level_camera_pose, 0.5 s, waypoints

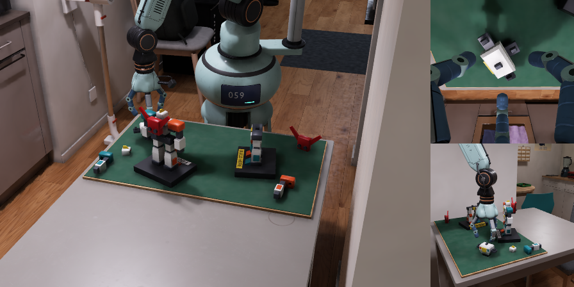R -221 748 1485, 1 100 0, -73 0 -68, 75, tips 0 -46 147, 40 23 147, -39 23 146. Base. Camera 1603, 0 50 86, 100 0 0
R445687621501600500427500432075t500500500i500500500m500500500 B500500500

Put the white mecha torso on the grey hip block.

R444698623500600501428501431076i500500499
